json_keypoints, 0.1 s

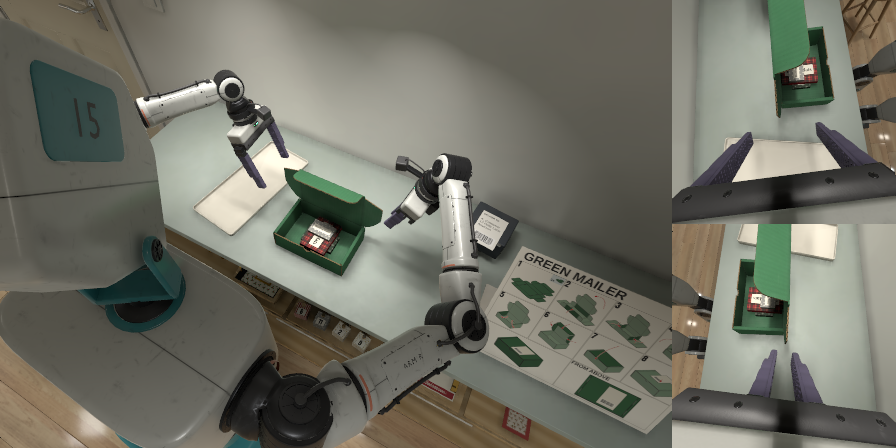R 583 -171 966, 3 36 -93, 100 -8 0, 26. L 571 197 960, 3 -33 -94, -100 -8 0, 115. Base. Camera 9 -316 1776, 49 27 -83, 50 -87 2
{"right": {"points": [580.1, -214.7, 1077.7, 560.3, -169.2, 966.0, 606.3, -172.9, 965.9]}, "left": {"points": [567.9, 236.8, 1073.2, 503.9, 191.9, 959.7, 639.0, 202.8, 960.2]}, "base": [0.0, 0.0, 0.000]}

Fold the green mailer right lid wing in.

{"right": {"points": [583.7, -183.1, 1076.9, 562.4, -143.5, 963.3, 608.5, -143.9, 963.8]}, "left": {"points": [577.4, 209.5, 1075.0, 511.3, 171.0, 960.4, 646.8, 170.7, 962.5]}, "base": [-0.1, 0.0, 0.000]}
